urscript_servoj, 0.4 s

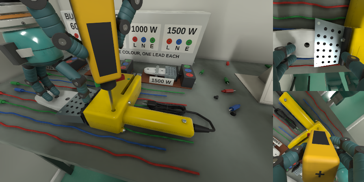R joints 146 17 -118 99 -33 47 111, 324 102 209, -1 3 -100, -78 62 3, 36, tips 0 -26 144, 12 29 146, -12 25 147. L joints 79 78 -87 129 -98 65 -22, 338 233 71, 1 -8 -100, -1 -100 8, 90, tips 0 54 145, 12 -53 147, -12 -52 147. Torso joints 482. Base. Head 14 40. Camera 189 19 248, 75 18 -64, 23 -97 0
servoj([2.5532, 0.2946, -2.0625, 1.7208, -0.5839, 0.8183, 1.9447]) # right
rq_move(183) # right
set_thumb([0.000, -0.026, 0.144]) # right
set_index([0.012, 0.029, 0.146]) # right
set_middle([-0.012, 0.025, 0.147]) # right
servoj([1.3838, 1.3620, -1.5148, 2.2525, -1.7127, 1.1311, -0.3768]) # left
rq_move(74) # left
set_thumb([0.000, 0.054, 0.145]) # left
set_index([0.012, -0.053, 0.147]) # left
set_middle([-0.012, -0.052, 0.147]) # left
set_torso([0.482])
set_base([0.000, 0.000, 0.0000])
set_head([0.2371, 0.6970])

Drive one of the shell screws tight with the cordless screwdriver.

servoj([2.5521, 0.2809, -2.0746, 1.7256, -0.5875, 0.8006, 1.9619]) # right
rq_move(213) # right
set_thumb([0.000, 0.014, 0.123]) # right
set_index([0.012, -0.005, 0.133]) # right
set_middle([-0.012, -0.009, 0.131]) # right
servoj([1.3884, 1.3182, -1.5390, 2.2470, -1.7575, 1.1829, -0.3305]) # left
rq_move(103) # left
set_thumb([0.000, 0.049, 0.147]) # left
set_middle([-0.012, -0.053, 0.147]) # left
set_torso([0.481])
set_base([0.000, 0.000, -0.0002])
